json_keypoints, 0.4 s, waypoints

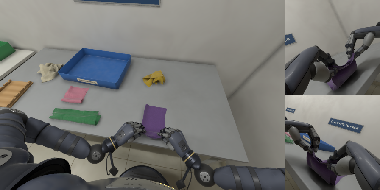R 329 -42 76, 45 61 -65, 57 36 74, 0, tips 16 40 125, 23 53 126, 4 50 126, -13 47 122, -27 49 110. L 327 49 77, 45 -62 -64, -57 36 -74, 0, tips 16 -42 123, 22 -55 125, 4 -54 125, -13 -49 122, -27 -52 109. Base. Head 10 52. Camera 123 13 642, 61 11 -79, 17 -98 0
{"right": {"points": [275.6, -115.8, 153.7, 323.6, -45.7, 68.4, 335.0, -38.5, 83.1], "thumb": [16.2, 40.3, 125.0], "index": [22.6, 52.8, 126.3], "middle": [4.1, 49.9, 125.6], "ring": [-12.6, 46.8, 121.6], "little": [-27.4, 49.2, 109.5]}, "left": {"points": [272.2, 123.3, 153.7, 321.1, 52.8, 69.3, 332.4, 45.7, 84.1], "thumb": [16.0, -42.4, 122.6], "index": [21.6, -55.5, 125.3], "middle": [3.9, -54.4, 125.0], "ring": [-12.8, -49.4, 122.0], "little": [-27.1, -51.7, 109.3]}, "base": [0.0, 0.0, 0.000], "head": [0.175, 0.909]}

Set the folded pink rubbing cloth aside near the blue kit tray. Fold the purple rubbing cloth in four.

{"right": {"points": [372.5, -99.8, 206.5, 381.7, -46.0, 99.2, 398.7, -38.4, 106.3], "thumb": [17.0, 60.4, 116.7], "index": [20.2, 39.3, 120.9], "middle": [4.6, 45.6, 123.5], "ring": [-12.6, 46.7, 121.6], "little": [-27.3, 49.2, 109.5]}, "left": {"points": [370.8, 106.8, 207.0, 381.2, 52.5, 100.1, 398.2, 45.0, 107.4], "thumb": [16.6, -53.7, 118.1], "index": [20.6, -45.5, 121.4], "middle": [4.2, -50.3, 123.1], "ring": [-12.8, -49.7, 121.9], "little": [-27.0, -51.6, 109.3]}, "head": [0.177, 0.909]}
